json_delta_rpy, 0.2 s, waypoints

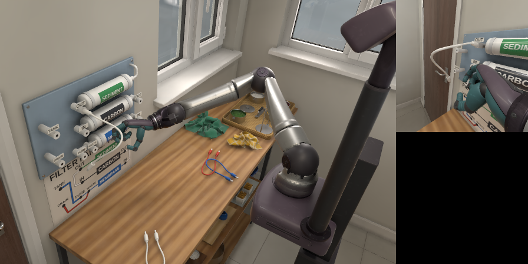R 619 237 376, 5 74 -67, 73 43 53, 17, tips 17 24 107, 17 70 107, 7 43 75, -10 40 66, -21 39 59. Camera -39 939 1108, 38 -73 -57, -85 -51 9

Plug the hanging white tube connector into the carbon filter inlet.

{"arm": {"position": {"x": 4.1, "y": 3.5, "z": -6.8}, "rotation": {"roll": 2.1, "pitch": 1.1, "yaw": -1.7}, "grip": 0.19, "index": {"index_x": -0.2, "index_y": -0.5, "index_z": -0.1}, "middle": {"middle_x": 0.0, "middle_y": 0.0, "middle_z": 0.1}, "ring": {"ring_x": 0.0, "ring_y": 0.0, "ring_z": 0.2}, "little": {"little_x": 0.2, "little_y": -0.6, "little_z": 0.6}}}
